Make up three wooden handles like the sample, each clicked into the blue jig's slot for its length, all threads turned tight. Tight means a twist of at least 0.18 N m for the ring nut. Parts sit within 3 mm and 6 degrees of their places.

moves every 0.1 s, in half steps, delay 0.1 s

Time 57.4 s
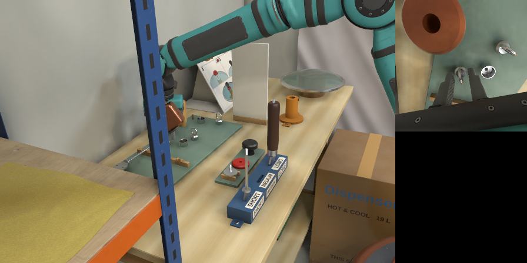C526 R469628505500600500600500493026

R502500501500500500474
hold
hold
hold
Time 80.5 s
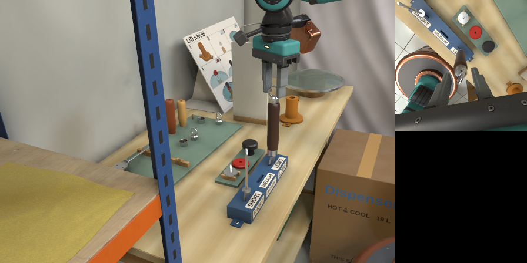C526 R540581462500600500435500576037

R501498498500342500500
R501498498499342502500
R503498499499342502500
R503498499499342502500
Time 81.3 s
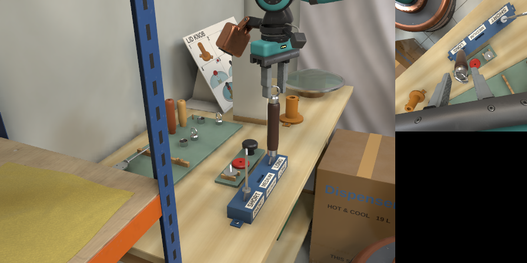C526 R540581461500600500431500427037

R503498499500342500500
R501498498500342500500
R503498499500342500500
R502498501500342500500
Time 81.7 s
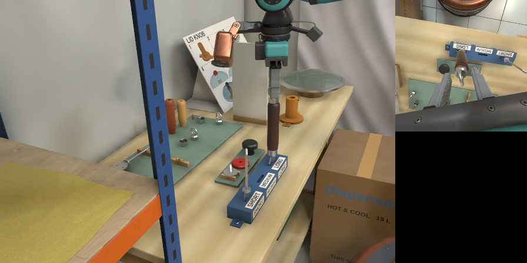C526 R540581461500600500508500400037

R502498501500342500500
R503498499500342500500
R501498498500344500500
R501498498500344500500
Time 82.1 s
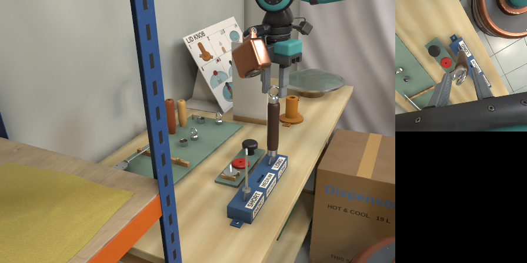C526 R540581461500600501579500439037

R501498498498342499500
R502498501500342500500
R502498501500342500500
R502498501500342500500
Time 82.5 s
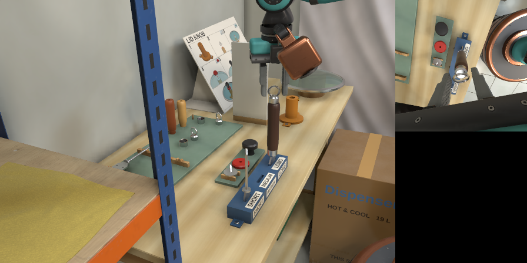C526 R540581462499600500598501518037

R503498499501342498500
R503498499501368498500
R503498499500412500500
R501496498500456500500
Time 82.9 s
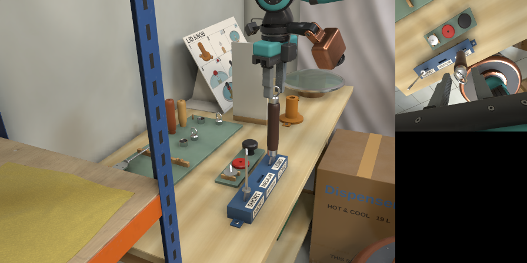C526 R540581462500600500565500576037

hold
R501498498502496501463
hold
hold
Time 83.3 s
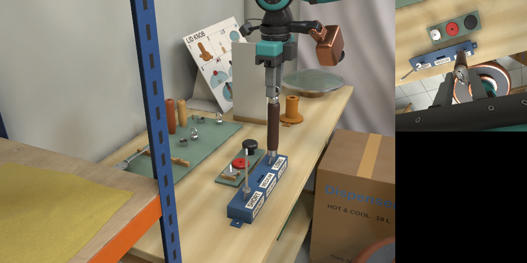C526 R540581461500600500555500583006

hold
R502498501
hold
R502498501500524500500
R503498499500570500500
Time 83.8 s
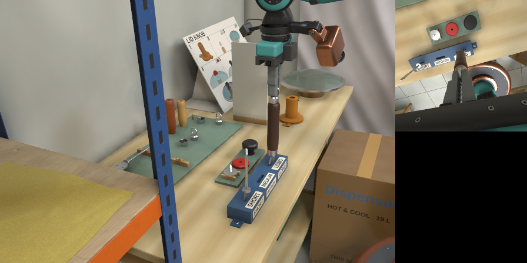C526 R540581461500600500555500583004

R503498499500612500500
R503498499500640500500
R502498501500652500500
R502498501500656500500
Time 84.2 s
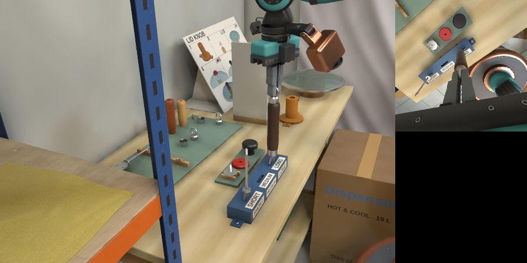C526 R540581461500600500586500551004

R502498501500658500500
R503498499499658502500
R503498499499658502500
R503498499499658502500
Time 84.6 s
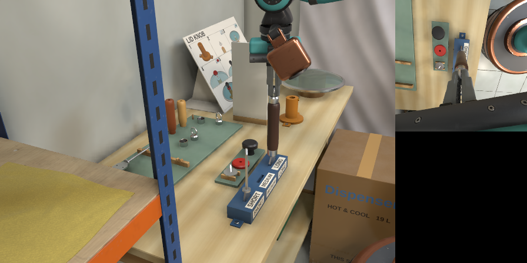C526 R540581461500600500592500461004

R502498501499658502500
R502498501500658500500
R503496499500656500500
R503496499500656500500
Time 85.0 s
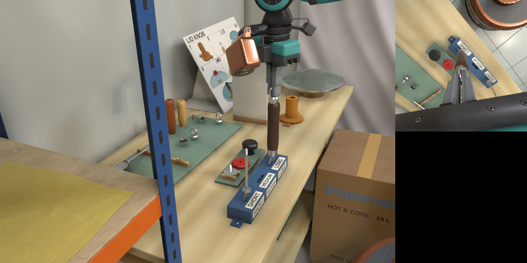C526 R540581461500600500532500405004

R503496499500658500500
R503496499500658500500
R503496499500658500500
R503496499502658501500
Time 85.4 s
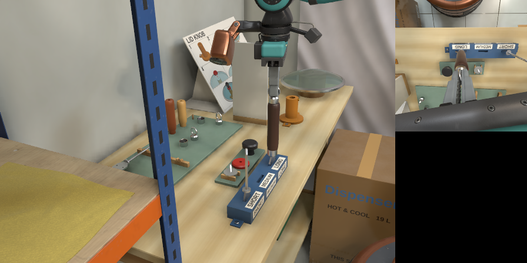C526 R540581461500600500452500412004

R503496499500658500500
R502496501500658500500
R502496501500658500500
R503496499500658500500
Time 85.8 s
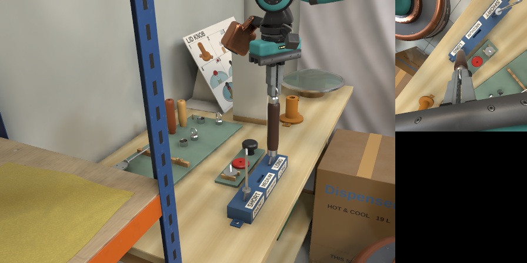C526 R540581461500600500406500467004

R503496499500658500500
R503496499500656500500
R502496501500656500500
R503496499500658500500
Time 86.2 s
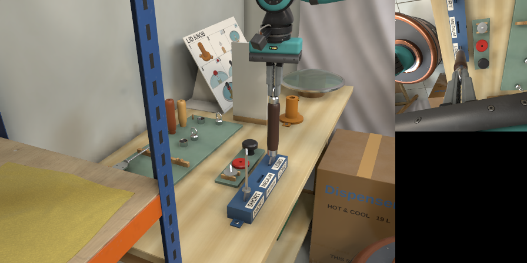C526 R540581461499600500418500557004

R502496501500658500500
R503496499500658500500
R502496501498632499500
R503496499498588499500
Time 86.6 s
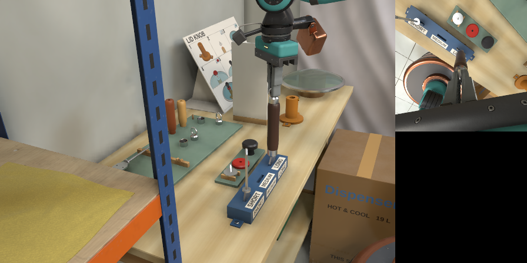C526 R540581461500600500477500597004

hold
hold
R502496501500506500500
hold
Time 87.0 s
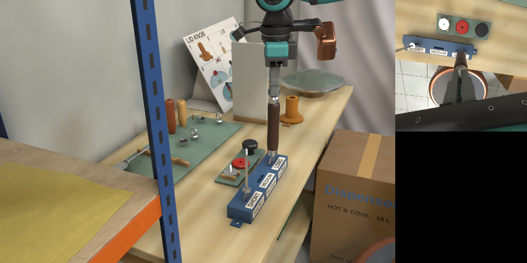C526 R540581461500600500514500599004

hold
hold
R503496499500500500533
hold
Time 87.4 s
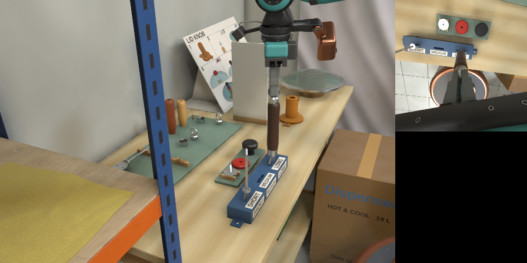C526 R540581461500600500515500599006

hold
hold
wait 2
R502498501500476500500
R502498501500436500500
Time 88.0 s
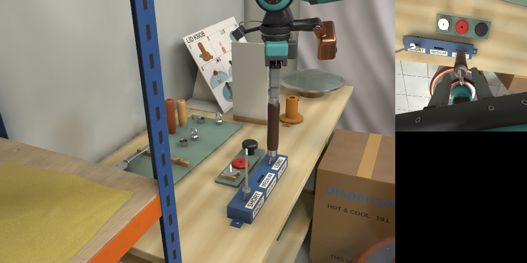C526 R540581461500600500515500599037

R502498501500396500500
R501498498500370500500
R501498498502360501500
R501498498502356501500
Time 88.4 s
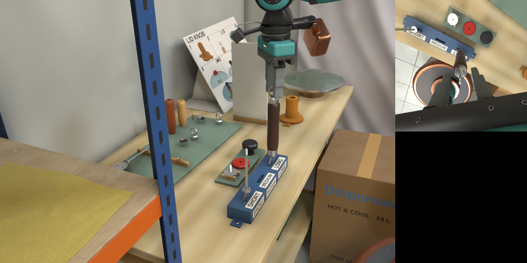C526 R540581462500600499465501594037

R503498499502354501500
R503498499500354500500
R503498499500354500500
R503498499499354502500
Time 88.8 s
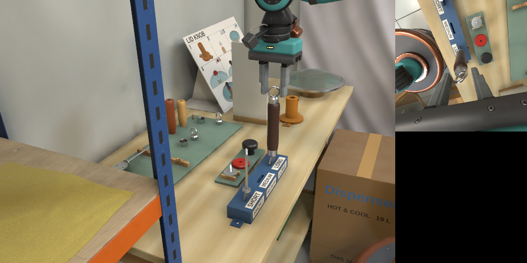C526 R540581461500600500409500542037

R503498499499354502500
R503498499499354502500
R503498499500354500500
R502498501502354501500
